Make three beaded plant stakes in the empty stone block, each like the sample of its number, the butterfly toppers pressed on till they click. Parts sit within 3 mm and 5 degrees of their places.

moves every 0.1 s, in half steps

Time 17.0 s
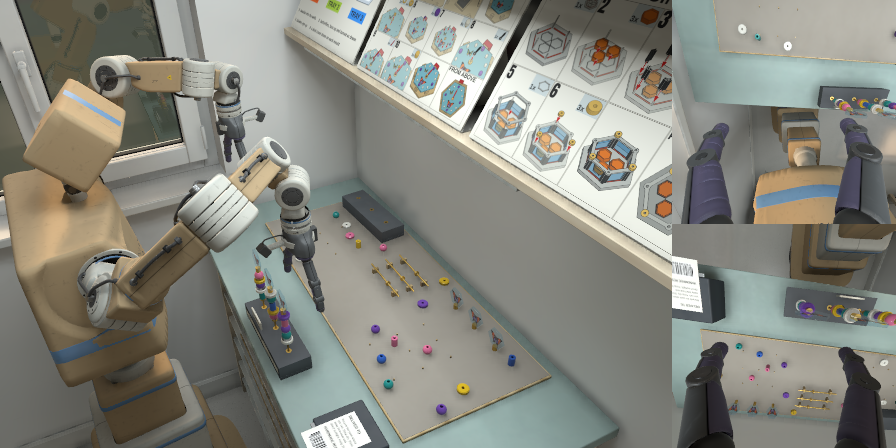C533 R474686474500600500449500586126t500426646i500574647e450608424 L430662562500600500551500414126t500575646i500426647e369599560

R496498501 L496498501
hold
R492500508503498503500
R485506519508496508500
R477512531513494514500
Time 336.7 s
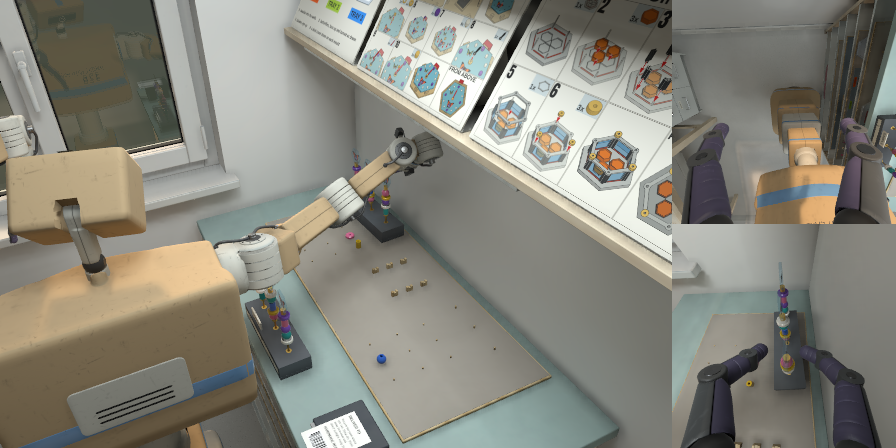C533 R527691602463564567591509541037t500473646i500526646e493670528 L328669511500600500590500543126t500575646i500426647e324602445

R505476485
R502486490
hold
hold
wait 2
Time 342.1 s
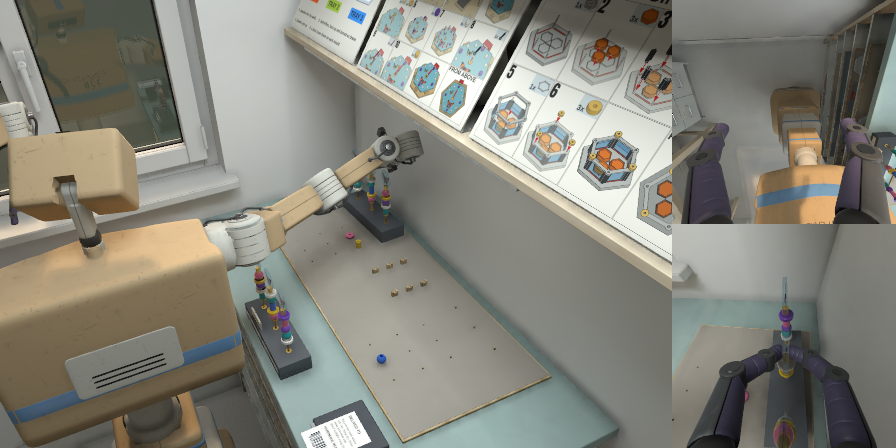C533 R516699623460562567588506547000t500493645i500511646e483673548 L319669530500600500590500543126t500575646i500426647e315602464

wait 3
Rt500506497i500491496
Rt500500501i500499500
Rt500498500i500502500
Rt500496500i500504500
Rt500487499i500510500
Rt500481500i500517500
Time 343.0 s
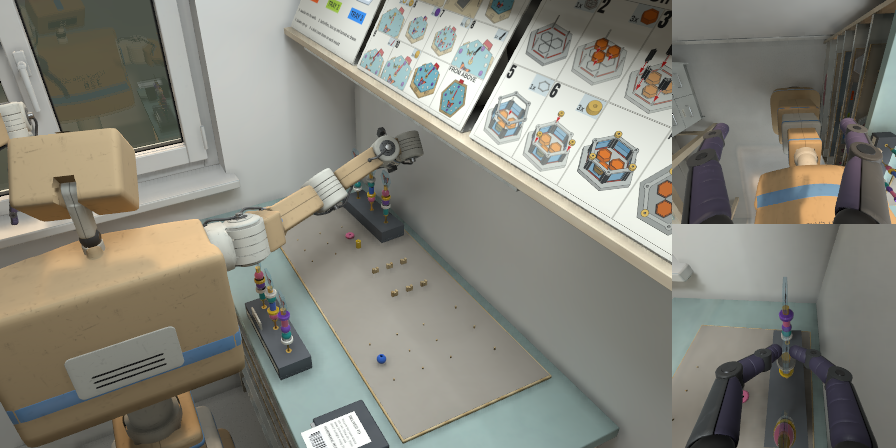C533 R516699623460562567588506547007t500490646i500514646e483673548 L319669530500600500590500543126t500575646i500426647e315603464

Rt500486500i500512500
Ri500506500
hold
hold
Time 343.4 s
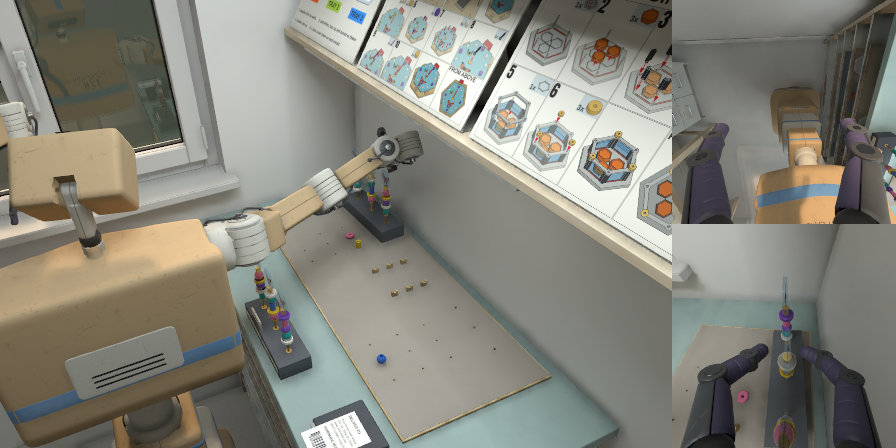C533 R516699623460562567588506547036t500474646i500527646e483673548 L319669530500600500590500543126t500575646i500426647e315602464

hold
hold
R497486495
R499468492
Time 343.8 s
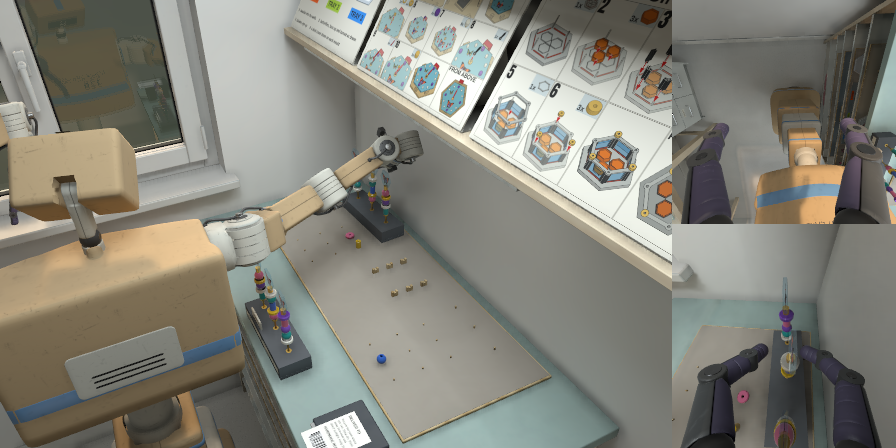C533 R516698623460562567588506547036t500473646i500527646e483673548 L319669530500600500590500543126t500575646i500426647e315602464

R502454486
R508448477
R508454475
R505468481
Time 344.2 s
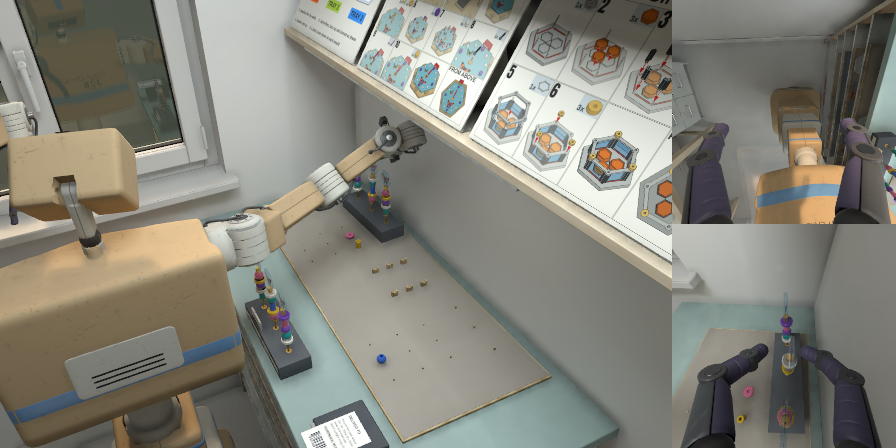C533 R517689620460562567588506547036t500473646i500527646e485669547 L319669530500600500590500543126t500575646i500426647e315602464

R502482488
R501492492
R499496494
hold
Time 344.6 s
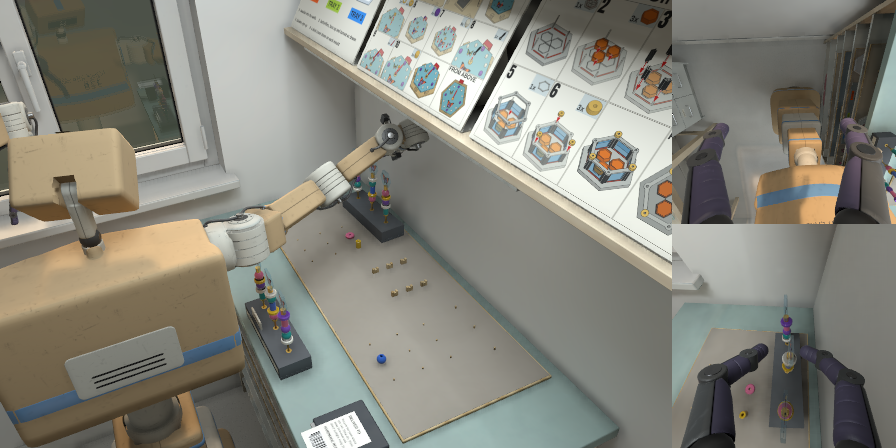C533 R518687618460562567588506547036t500473646i500527646e485668547 L319669530500600500590500543126t500575646i500426647e315603464

hold
hold
R496512510506500501500t500504500i500496500
R496528522511498504500
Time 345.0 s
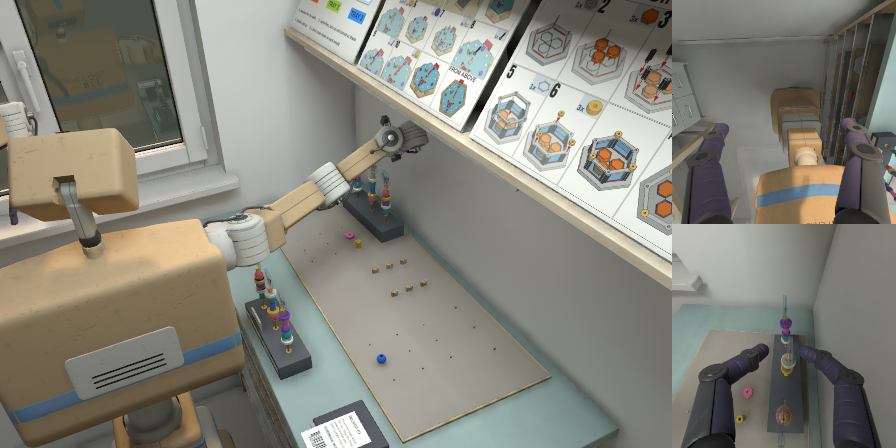C533 R518688619460561568588505547035t500474646i500526646e485669547 L319669530500600500590500543126t500575646i500426647e315602464

R496540522511498504500t500504500i500496500
R497542516510500502500t500504500i500496500
R497534508506500499500t500504500i500496500
R498522500t500504500i500496500
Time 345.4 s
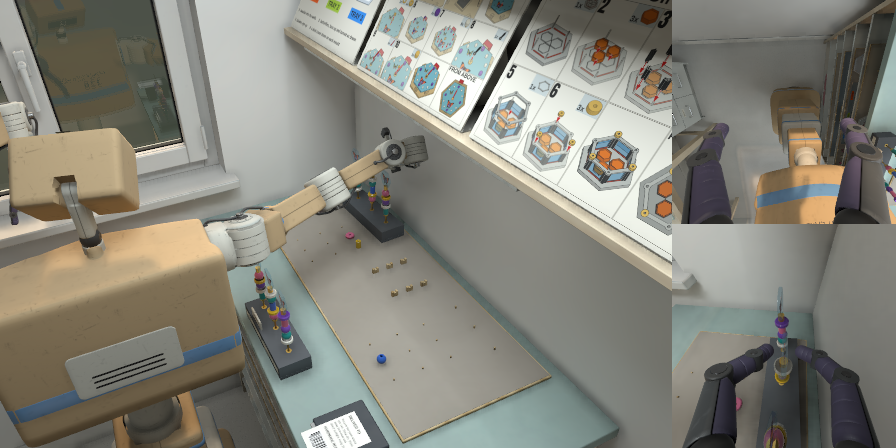C533 R518698624458555572587503549023t500481646i500520646e485672546 L319669530500600500590500543126t500575646i500426647e315602464

R499508496t500504500i500496500
Rt500504500i500496500
Rt500504500i500496500
Rt500504500i500496500
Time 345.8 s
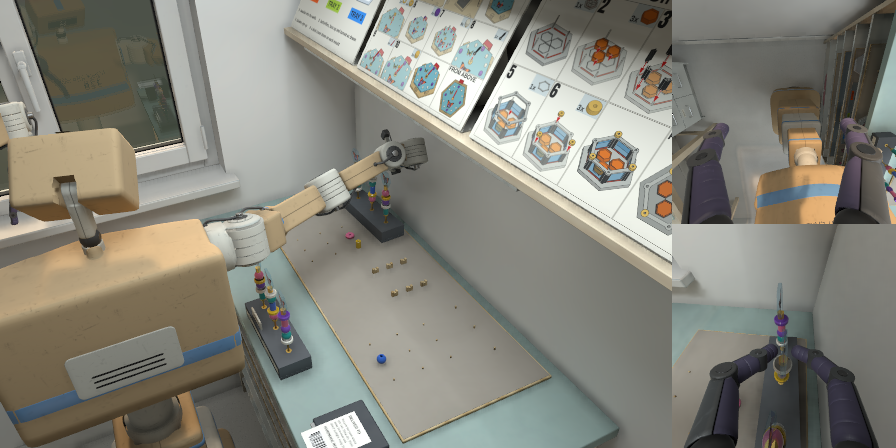C533 R518699624458555572587503549014t500485646i500516646e485673546 L319669530500600500590500543126t500575646i500426647e315602464

Rt500504500i500496500
Rt500504500i500496500
Rt500504500i500496500
Rt500504500i500496500
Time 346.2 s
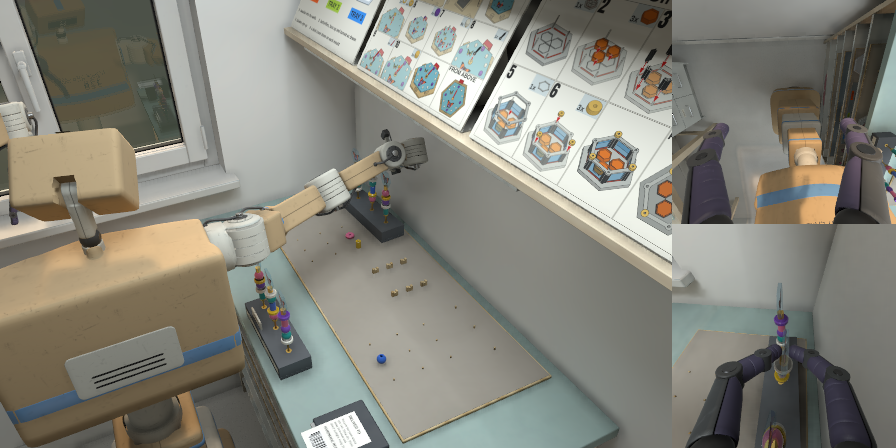C533 R518699624458555572587503549004t500490646i500511647e485673546 L319669530500600500590500543126t500575646i500426647e315602464

Rt500504500i500496500
Rt500501499i500497499
Rt500506497i500490495
Rt500510495i500483492
Rt500512494i500482491
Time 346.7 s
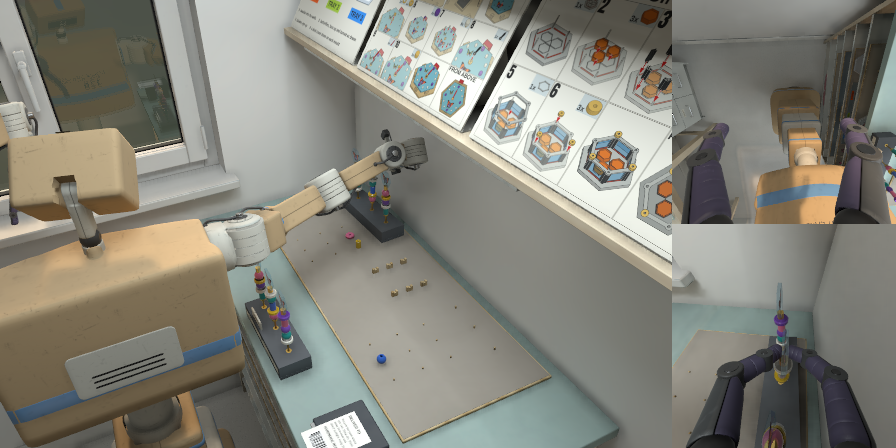C533 R518699624458555572587503549001t500491646i500509646e485673546 L319669530500600500590500543126t500575646i500426647e315602464

Rt500512494
R495490493496500499500
R491484492494500501500
R489486494492502501500
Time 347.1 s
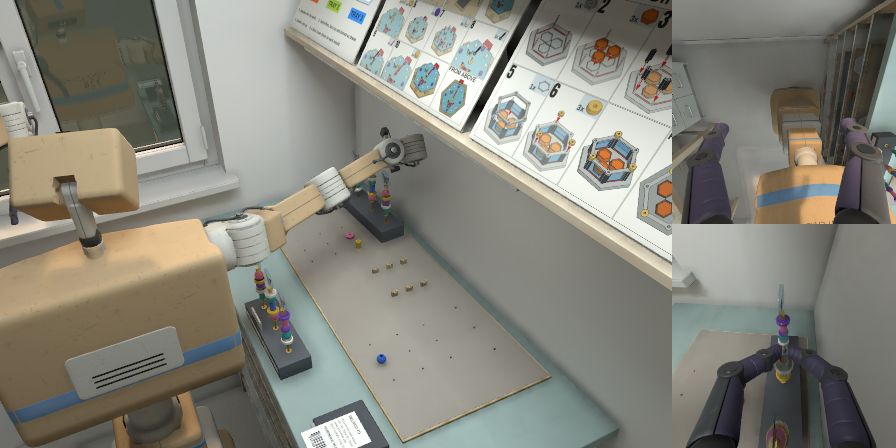C533 R517697624458558570587505548001t500492645i500509646e485672546 L319669530500600500590500543126t500575646i500426647e315602464

R487494494490502500500
R489502492490502500500
R493506493
R497504495498500500500
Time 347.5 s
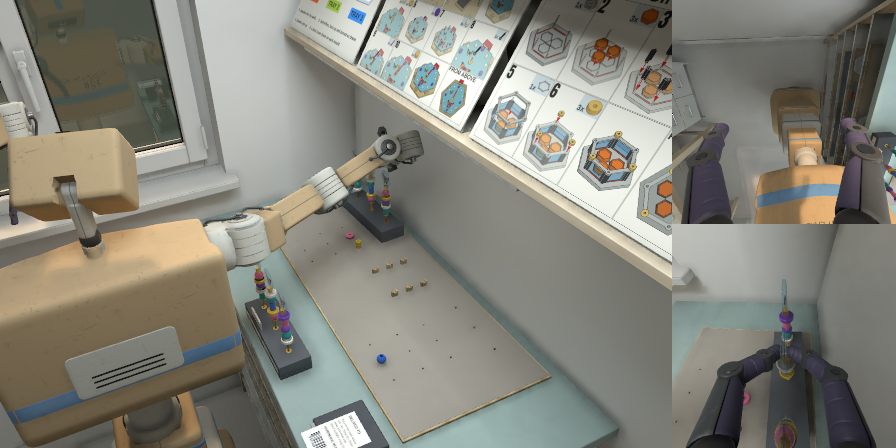C533 R516698623459561567588508547001t500492645i500509646e484672547 L319669530500600500590500543126t500575646i500426647e315602464

R497498495
hold
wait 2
R499496496500500502500
R499494496
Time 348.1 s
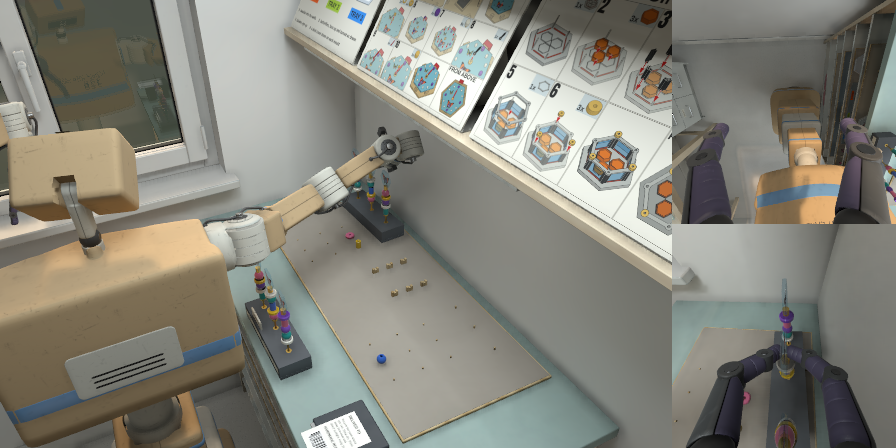C533 R516699623459562567588508547001t500492645i500509646e484672547 L319669530500600500590500543126t500575646i500426647e315602464

R499496496
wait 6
R497498495t500506497i500491496
Rt500501500i500499500
Rt500498500i500502500
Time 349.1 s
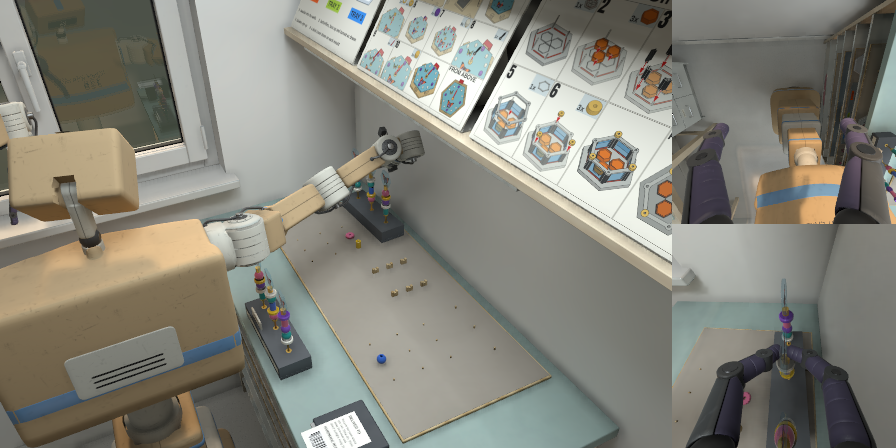C533 R516699623458562567588508547002t500491646i500510646e485672547 L319669530500600500590500543126t500575646i500426647e315602464

Rt500496500i500504500
Rt500489500i500511500
Rt500483500i500517500
Rt500487500i500513500
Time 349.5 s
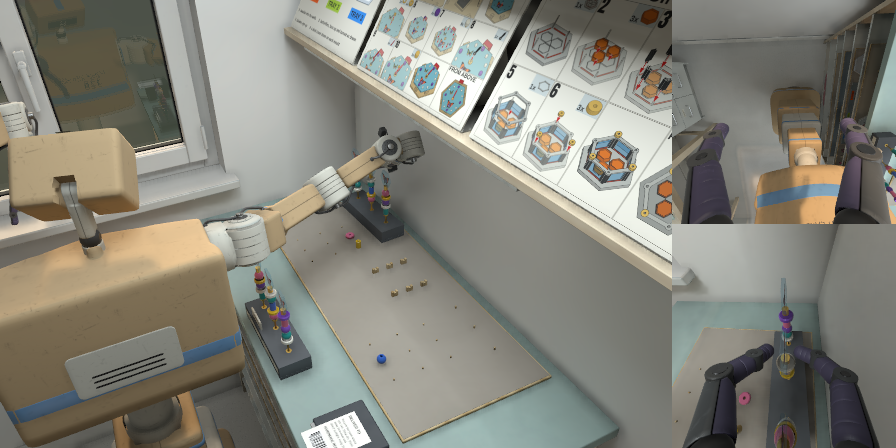C533 R516699623458562567588509547028t500477646i500522646e485672547 L319669530500600500590500543126t500575646i500426647e315603464

Rt500493500i500507500
hold
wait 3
R499484494
R499466492
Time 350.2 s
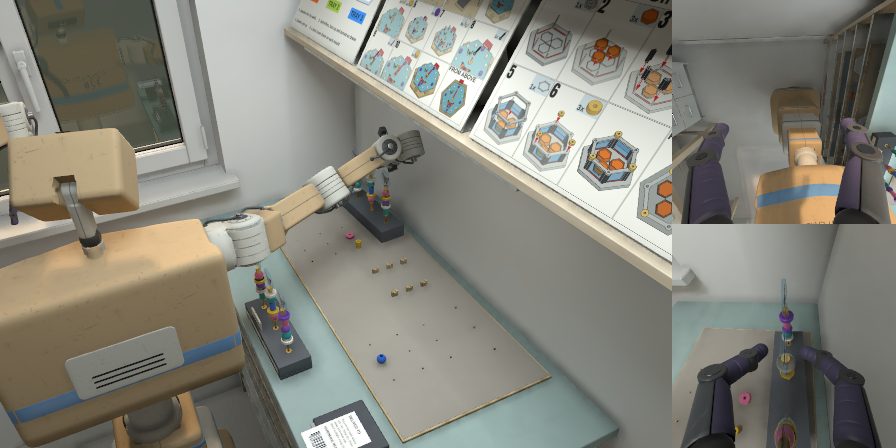C533 R516698623458562567588509547036t500473646i500526646e485671547 L319669530500600500590500543126t500575646i500426647e315602464

R502454486
R508450477
R508456475
R505468481
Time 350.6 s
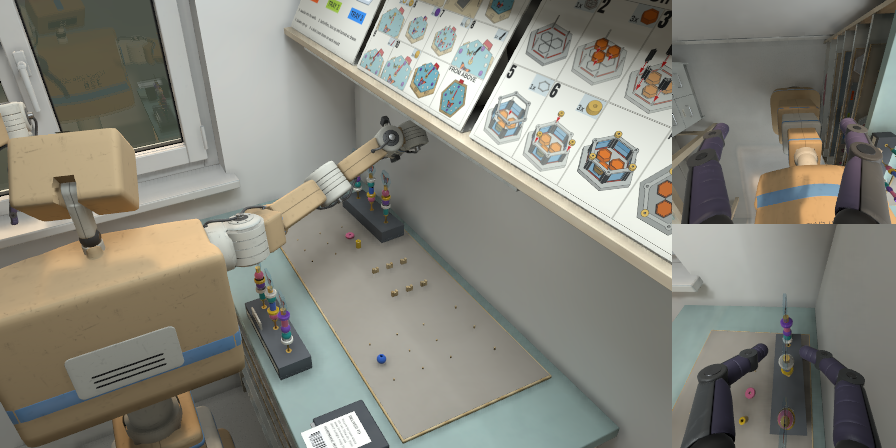C533 R518689620459562567588508547036t500473646i500526646e486668546 L319669530500600500590500543126t500575646i500426647e315602464

R502482486
hold
R499496496
hold
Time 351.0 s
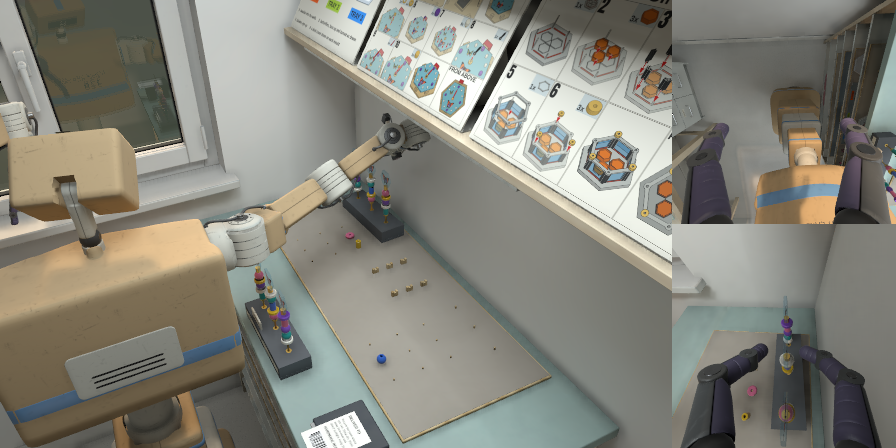C533 R518687619458562567588509547036t500473646i500526646e487667546 L319669530500600500590500543126t500575646i500426647e315603464

hold
hold
B503500500
B511500500
B521500500
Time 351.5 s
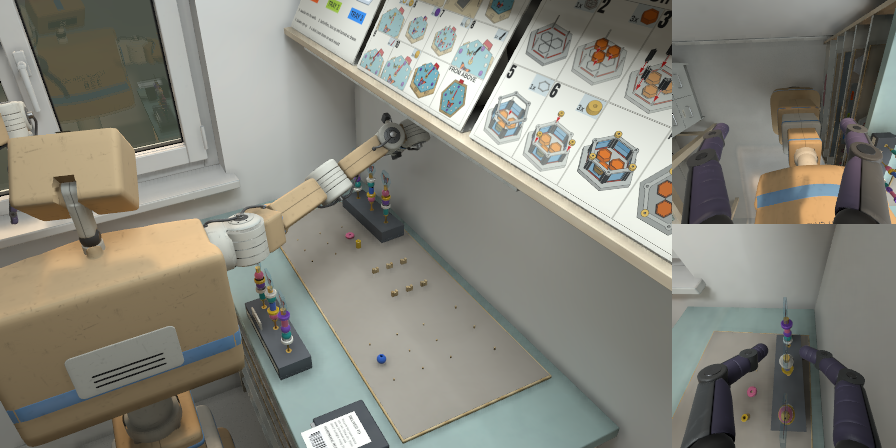C533 R518687620458561567588509547036t500473646i500526646e486667548 L318669531500600500590500543126t500575646i500426647e315603466

B529500500
B534500500
B534499500
R499494492 B529499500
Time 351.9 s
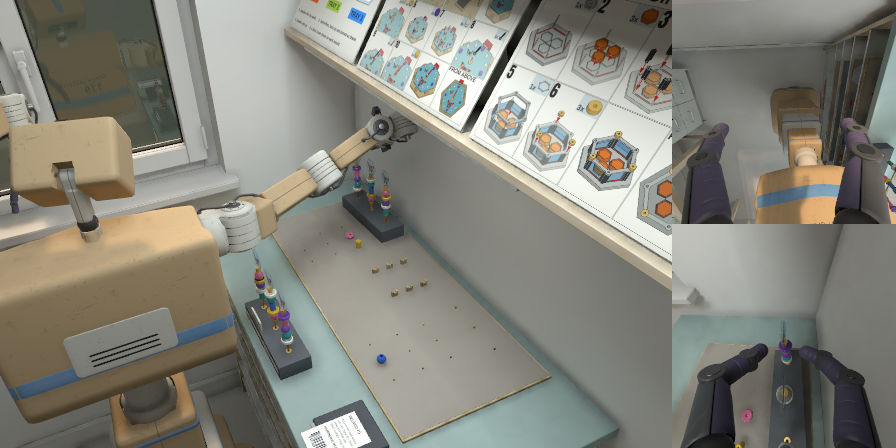C533 R511687634458562567588509547036t500473646i500526646e480667560 L312669545500600499590500543126t500575646i500426647e309603479

B521500500
B510500500
hold
hold
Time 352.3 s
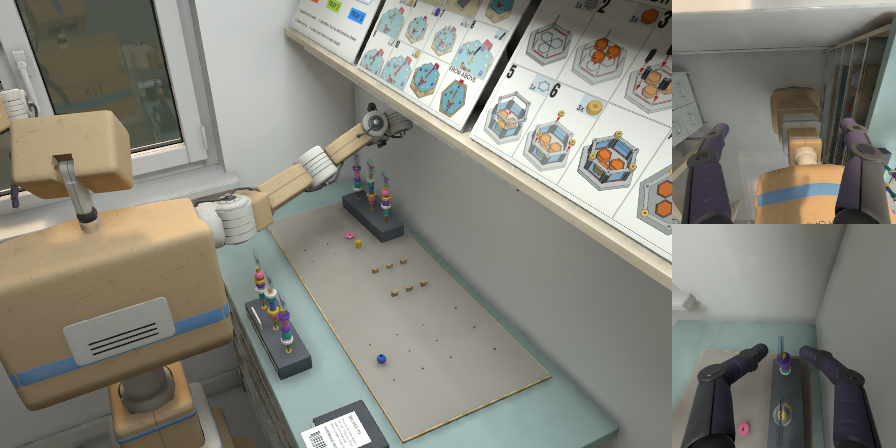C533 R509687638458562567588508547036t500473646i500526646e478667565 L310669549500600500590500543126t500575646i500426647e306602483

hold
hold
hold
hold
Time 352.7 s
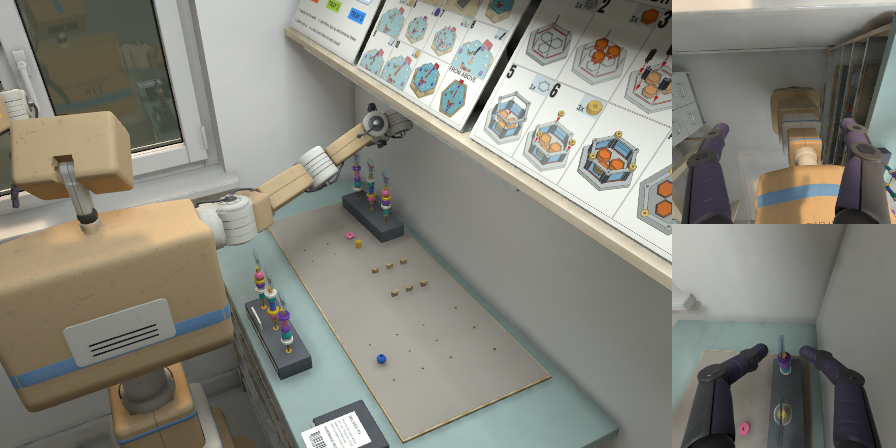C533 R509687639458562567588509547036t500473646i500526646e478667565 L310669550500600500590500543126t500575646i500426647e307603484

R499496494500500500500
hold
hold
R491504503505500497500t500503500i500498500
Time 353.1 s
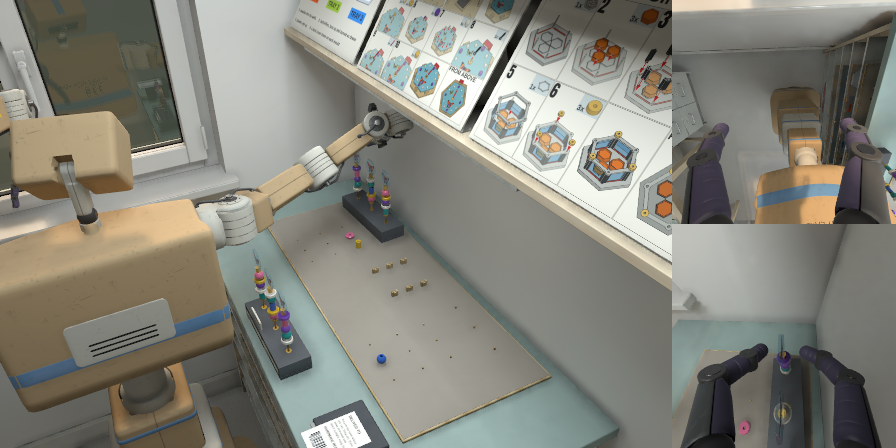C533 R510687638458562567588509547036t500473646i500526646e478667565 L310669549500600500590500543126t500575646i500426647e307602483

R485516507509500495500t500504500i500496500
R480526511513500494500t500504500
R480532511514500492500t500504500i500496500
R485534506509500493500t500504500i500496500
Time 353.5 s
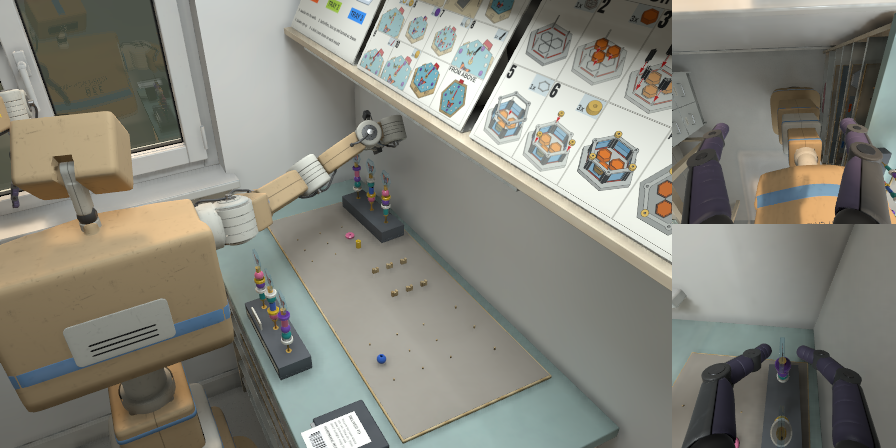C533 R506693641461557572588501547028t500478646i500522646e471675569 L310669549500600500590500543126t500575646i500426647e307603484

R492532501505500497500t500504500
R496522497t500504500i500496500
R497512495t500504500
R497504495t500504500i500496500
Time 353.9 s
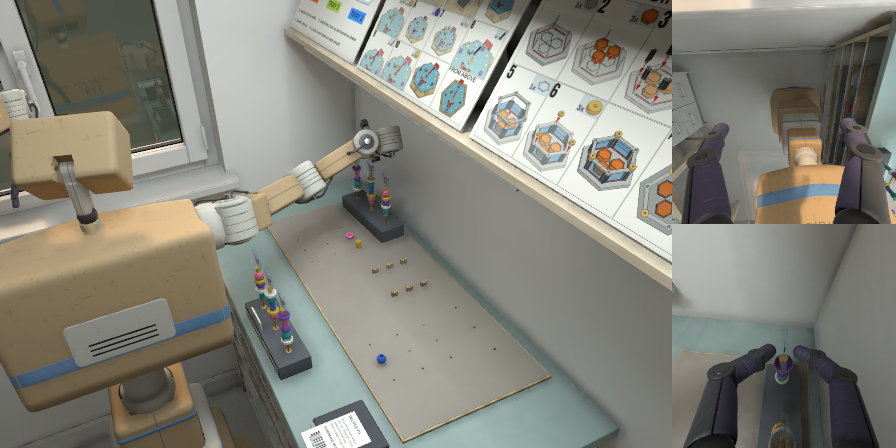C533 R505698642462556573588498547018t500483646i500518646e469679569 L310669549500600500590500543126t500575646i500426647e307602483

Rt500504500
Rt500504500i500496500
Rt500504500
Rt500504500i500496500
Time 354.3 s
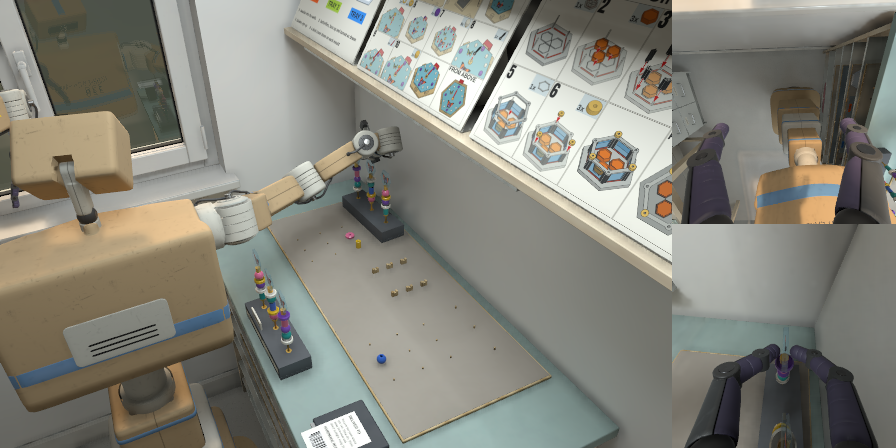C533 R505699642462557573588499547010t500487646i500515646e469679569 L310669549500600500590500543126t500575646i500426647e307602483

Rt500504500
Rt500504500i500496500
Rt500504500
Rt500501499
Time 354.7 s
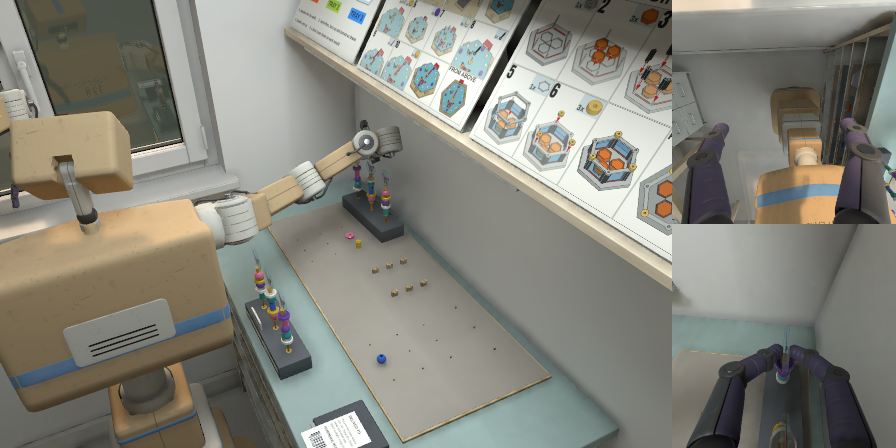C533 R505699642462557573588499547003t500492646i500512647e469679569 L310669549500600500590500543126t500575646i500426647e307602483

Rt500506497i500490496
Rt500510495i500483492
R499490496498500500500t500512494i500482491
R499484496496500501500t500513494
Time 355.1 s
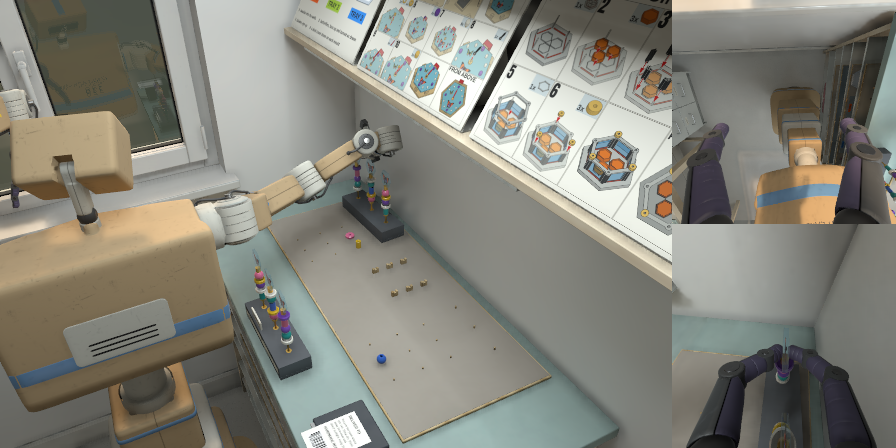C533 R505698642462558572588499547001t500493645i500510646e469679569 L310669549500600500590500543126t500575646i500426647e307602483

R501488494493500503500t500512494
R501494494493500503500
R499496496491500503500
R499498494491500503500
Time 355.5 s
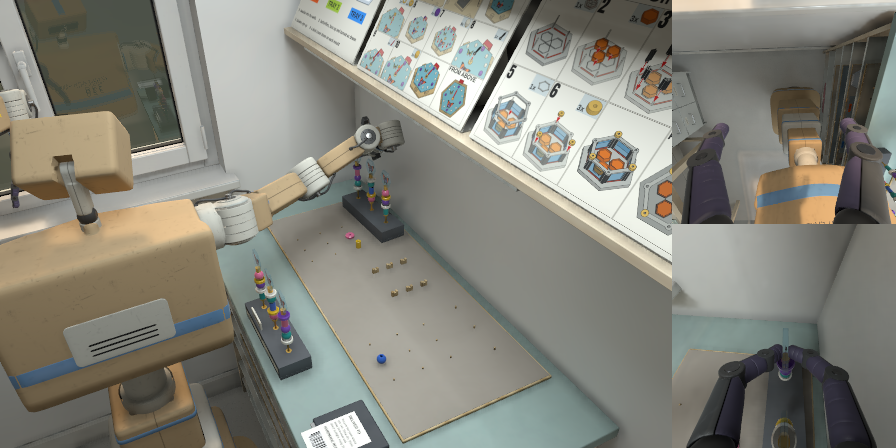C533 R506697642461560569588503547001t500493645i500510646e472676568 L310669549500600500590500543126t500575646i500426647e307602483

R499502494493500503500
R499504496
hold
hold
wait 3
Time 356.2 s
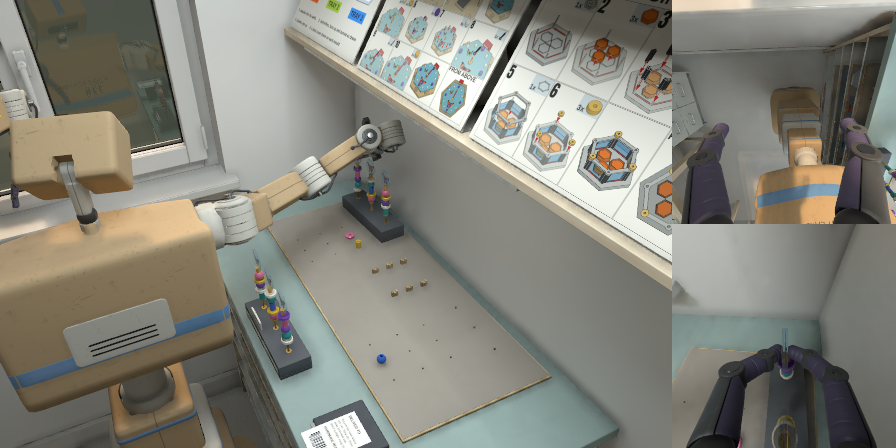C533 R506699641460562567588506547000t500493645i500510646e473675568 L310669549500600500590500543126t500575646i500426647e307602483

R497496495500500502500
R499494496
hold
R499498496
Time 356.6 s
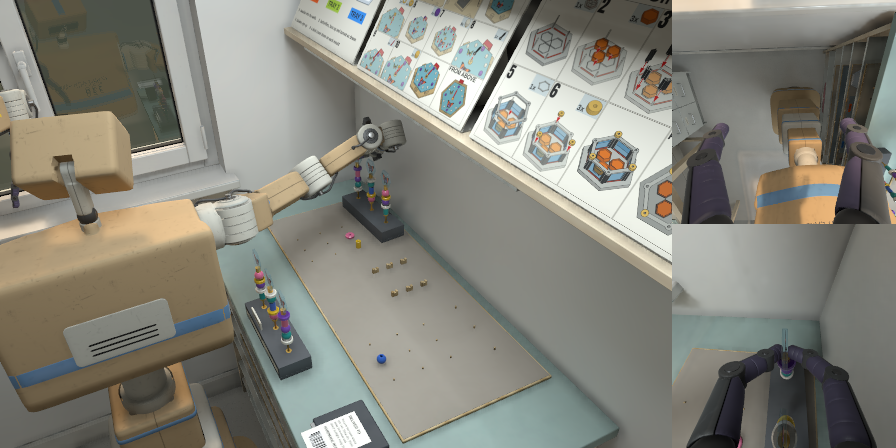C533 R506699641459562567588507547000t500493645i500510646e473674567 L310669549500600500590500543126t500575646i500426647e307602483

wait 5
Rt500506497i500491496
Rt500501500i500499500
Rt500498500i500502500
Rt500496500i500504500
Rt500487500i500510500
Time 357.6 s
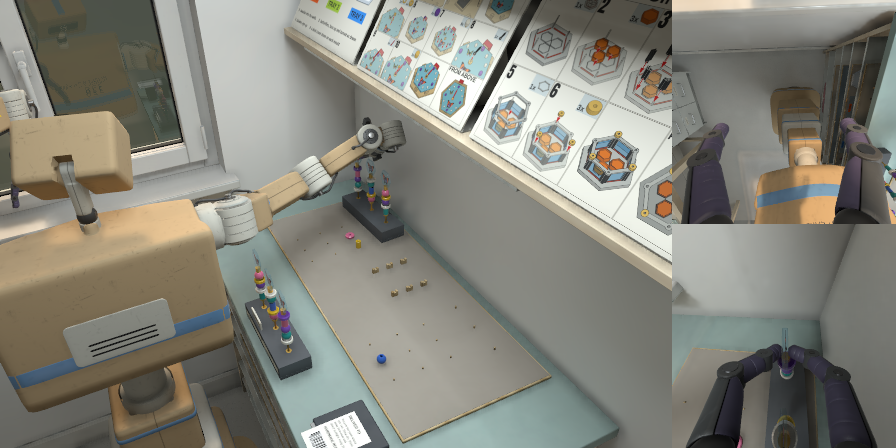C533 R506699641459562567588507547005t500490646i500512646e473675567 L310669549500600500590500543126t500575646i500426647e307603484

Rt500481500i500517500
Rt500486500i500512500
hold
Ri500501500
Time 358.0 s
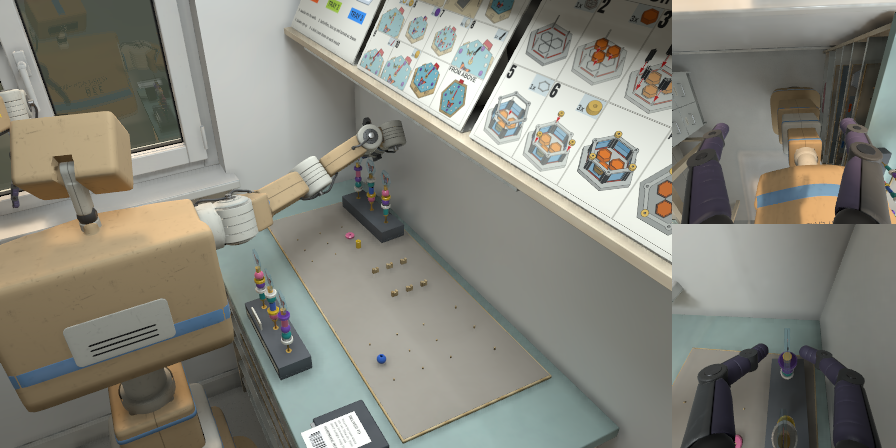C533 R506699641459562567588507547036t500473646i500526646e473675567 L310669549500600500590500543126t500575646i500426647e307602483

hold
hold
hold
R499486494
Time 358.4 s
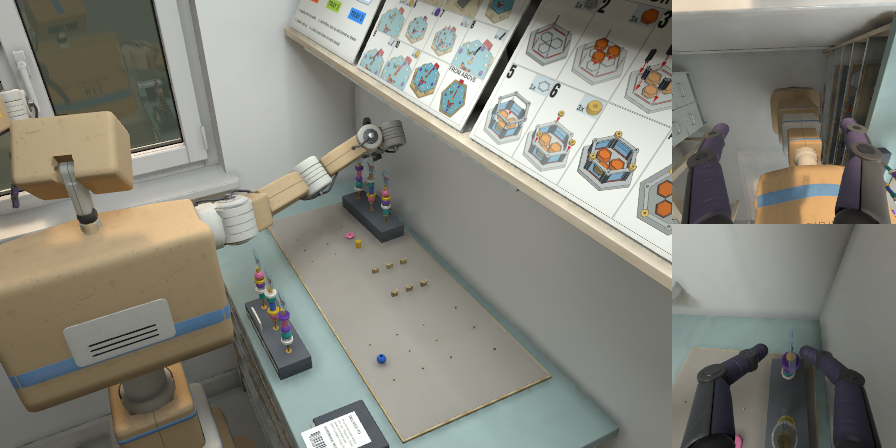C533 R506699641459562567588507547036t500473646i500526646e473675567 L310669549500600500590500543126t500575646i500426647e307602483

R499468492
R502454486
R506448479
R508454475
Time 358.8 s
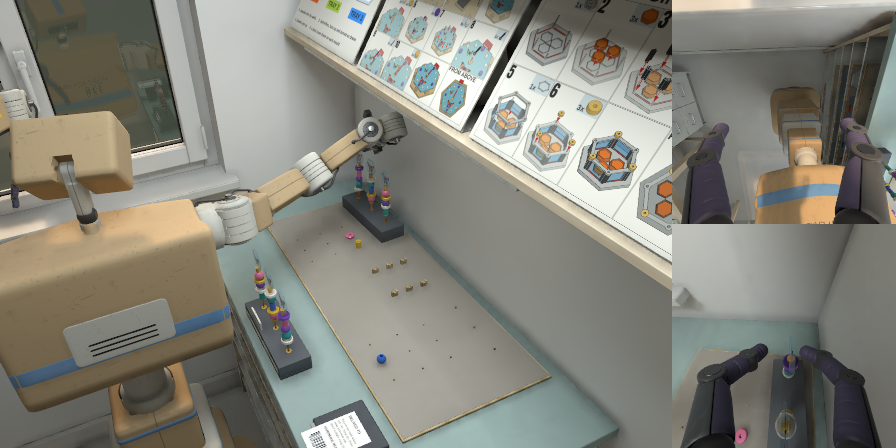C533 R507692640459562567588507547036t500473646i500526646e474671567 L310669549500600500590500543126t500575646i500426647e307602483

R508468479
R504482487500500502500
hold
hold
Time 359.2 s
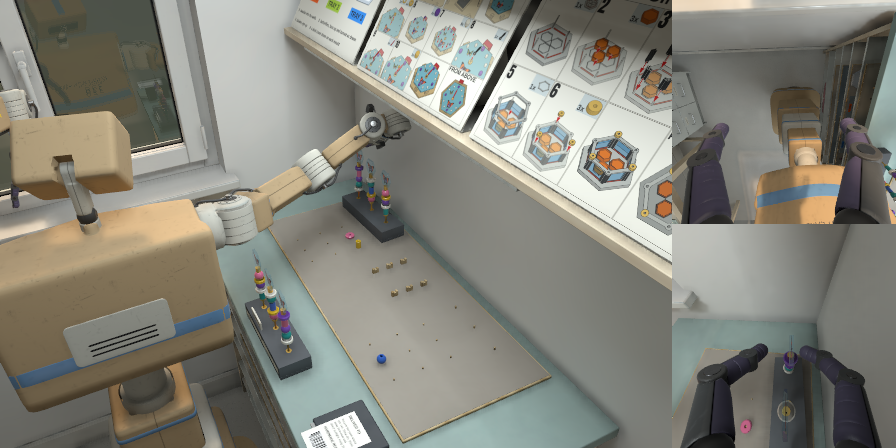C533 R508687637459562567588507547036t500473646i500526646e476669566 L310669549500600500590500543126t500575646i500426647e307603484

hold
hold
hold
R496512510506500499500t500504500i500496500
R494528521512500500500
